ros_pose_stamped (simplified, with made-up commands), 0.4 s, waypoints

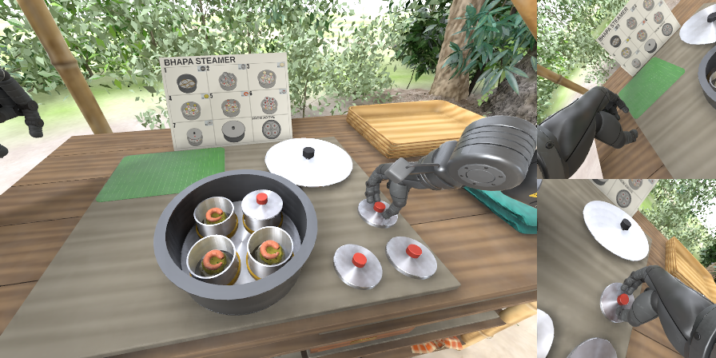R 529 -215 44, 0 0 -100, 97 22 0, 33, tips 14 23 125, 24 71 126, 6 71 125, -10 40 66, -21 39 59. L 438 387 244, 0 0 -100, -100 0 0, 23, tips 15 -21 125, 15 -74 125, 6 -43 74, -10 -40 66, -21 -39 59. Base. Camera 190 6 383, 78 6 -63, 6 -100 -1
right_pose: {position: {x: 0.5287, y: -0.2149, z: 0.0438}, orientation: {x: -0.623, y: -0.782, z: 0.001, w: 0.000}}
right_gripper: {position: 0.0328}
right_thumb: {thumb_x: 0.0144, thumb_y: 0.0232, thumb_z: 0.1246}
right_index: {index_x: 0.0241, index_y: 0.0709, index_z: 0.1255}
right_middle: {middle_x: 0.0063, middle_y: 0.0710, middle_z: 0.1255}
right_ring: {ring_x: -0.0097, ring_y: 0.0402, ring_z: 0.0656}
right_little: {little_x: -0.0214, little_y: 0.0392, little_z: 0.0594}
left_pose: {position: {x: 0.4384, y: 0.3868, z: 0.2443}, orientation: {x: -0.707, y: 0.707, z: 0.001, w: 0.000}}
left_gripper: {position: 0.0228}
left_thumb: {thumb_x: 0.0151, thumb_y: -0.0206, thumb_z: 0.1246}
left_index: {index_x: 0.0155, index_y: -0.0735, index_z: 0.1254}
left_middle: {middle_x: 0.0060, middle_y: -0.0432, middle_z: 0.0736}
left_ring: {ring_x: -0.0097, ring_y: -0.0398, ring_z: 0.0657}
left_little: {little_x: -0.0213, little_y: -0.0391, little_z: 0.0593}
base: {forward: 0.0000, left: 0.0000, turn_left: 0.000}

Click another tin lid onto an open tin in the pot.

right_pose: {position: {x: 0.5288, y: -0.2149, z: 0.0432}, orientation: {x: -0.623, y: -0.782, z: 0.001, w: 0.000}}
right_gripper: {position: 0.0205}
right_thumb: {thumb_x: 0.0154, thumb_y: 0.0292, thumb_z: 0.1246}
right_index: {index_x: 0.0241, index_y: 0.0649, index_z: 0.1255}
right_middle: {middle_x: 0.0063, middle_y: 0.0649, middle_z: 0.1255}
right_ring: {ring_x: -0.0097, ring_y: 0.0403, ring_z: 0.0657}
right_little: {little_x: -0.0209, little_y: 0.0392, little_z: 0.0597}
left_gripper: {position: 0.0230}
left_thumb: {thumb_x: 0.0150, thumb_y: -0.0208, thumb_z: 0.1245}
left_index: {index_x: 0.0154, index_y: -0.0732, index_z: 0.1254}
left_middle: {middle_x: 0.0060, middle_y: -0.0433, middle_z: 0.0729}
left_ring: {ring_x: -0.0098, ring_y: -0.0398, ring_z: 0.0655}
left_little: {little_x: -0.0207, little_y: -0.0393, little_z: 0.0587}
